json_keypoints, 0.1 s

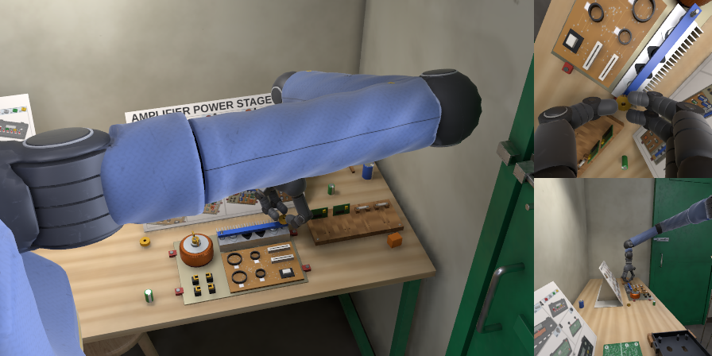R 507 -665 62, 0 0 -100, 86 50 0, 12, tips 0 -19 158, 15 16 161, -15 16 160. Base. Camera -591 -313 1180, 73 -21 -65, -27 -96 -1
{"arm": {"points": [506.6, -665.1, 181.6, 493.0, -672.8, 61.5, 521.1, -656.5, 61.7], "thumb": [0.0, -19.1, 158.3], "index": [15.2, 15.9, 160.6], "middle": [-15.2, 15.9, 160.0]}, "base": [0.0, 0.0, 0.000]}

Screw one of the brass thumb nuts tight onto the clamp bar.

{"arm": {"points": [507.0, -664.2, 180.9, 497.5, -664.8, 60.9, 517.4, -663.0, 61.0], "thumb": [0.0, -12.6, 155.4], "index": [15.2, 10.2, 157.3], "middle": [-15.2, 11.3, 157.7]}}
